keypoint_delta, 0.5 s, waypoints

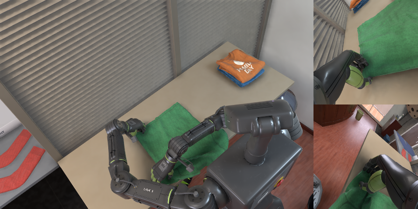R -109 1274 523, -1 100 -1, -82 -1 -57, 35, tips 15 21 124, 21 71 125, 4 72 125, -12 70 122, -27 71 109. L -241 1275 781, 0 100 2, -64 1 -77, 34, tips 15 -23 124, 21 -72 125, 4 -72 125, -13 -70 122, -28 -72 109. Base. Camera 1290, -9 79 60, 99 12 0

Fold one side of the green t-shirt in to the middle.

R500504501472500480527500518t502523495i500488497m500493498r500494500l499495500 L500505499520499523477500472t502478495i499514497m500508499r500506500l500507500 B500500500
